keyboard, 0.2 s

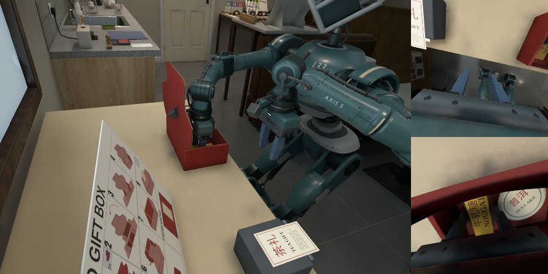R 14 498 691, 1 100 -1, -34 1 94, 58. L 195 370 531, 0 100 0, -35 0 93, 45. Base. Camera 1334, 4 54 84, 100 -8 0

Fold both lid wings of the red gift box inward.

R> r39 w1 L> a17 r6 s3 i2 e8 j4
